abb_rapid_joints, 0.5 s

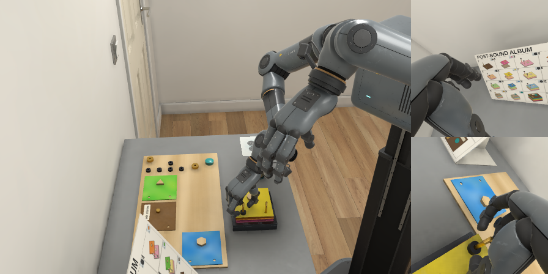R joints 3 59 -50 120 1 -59 76, 453 -220 915, -1 1 -100, 99 -10 -1, 21, tips 17 20 108, 26 72 109, 6 44 74, -13 40 67. L joints 98 57 -64 86 -102 85 -129, 604 59 1367, 0 0 -100, -100 0 0, 96, tips 17 13 122, 29 -106 123, 6 -107 125, -18 -107 121. Torso joints 817. Base. Camera 1103 476 1858, -49 -66 -58, -79 61 -3
T_ROB_R: MoveAbsJ [2.7,58.9,-49.9,120.2,0.8,-58.9,76.0], vmax, fine, tool0;
T_ROB_R: g_MoveTo 20.7;
T_ROB_R: Set_thumb [17.4,20.5,107.6];
T_ROB_R: Set_index [26.3,71.8,108.6];
T_ROB_R: Set_middle [5.6,43.5,74.4];
T_ROB_R: Set_ring [-13.1,40.5,66.6];
T_ROB_L: MoveAbsJ [98.4,57.0,-64.3,86.0,-102.4,84.7,-129.3], vmax, fine, tool0;
T_ROB_L: g_MoveTo 96.0;
T_ROB_L: Set_thumb [16.9,12.6,122.0];
T_ROB_L: Set_index [29.1,-106.0,123.5];
T_ROB_L: Set_middle [5.6,-106.9,124.6];
T_ROB_L: Set_ring [-18.0,-107.0,121.0];
Set_torso [817.5];
Set_base [0.0,0.0,0.0];

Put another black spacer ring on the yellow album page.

T_ROB_R: MoveAbsJ [-3.2,74.9,-37.4,129.9,13.4,-56.3,76.3], vmax, fine, tool0;
T_ROB_R: g_MoveTo 21.1;
T_ROB_R: Set_thumb [17.1,19.8,108.2];
T_ROB_R: Set_index [26.1,71.6,108.5];
T_ROB_R: Set_middle [5.6,43.5,74.6];
T_ROB_R: Set_ring [-13.2,40.6,66.5];
T_ROB_L: MoveAbsJ [98.6,56.9,-64.3,85.9,-102.4,84.8,-129.3], vmax, fine, tool0;
